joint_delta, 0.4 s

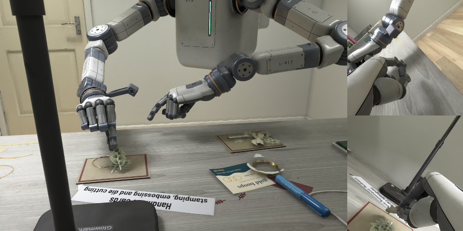R joints 64 15 -96 58 -141 -19 -145, 567 114 56, 34 62 -71, 41 58 71, 0, tips 15 39 124, 17 50 125, 7 45 64, -10 42 58, -22 41 53. L joints 9 66 -39 125 59 -27 -6, 367 112 33, 19 -25 -95, -61 73 -31, 0, tips 33 -78 95, 29 -110 122, 6 -41 64, -10 -38 59, -22 -37 55. Torso joints 509. Camera 904 551 296, -73 -60 -32, -63 78 -2

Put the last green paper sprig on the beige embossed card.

R496496500491499495498500t501507498i501494498m500500500r500500500l500500501 L500500500500501500499500t500500500i500500500m500500500r500500500l500500501
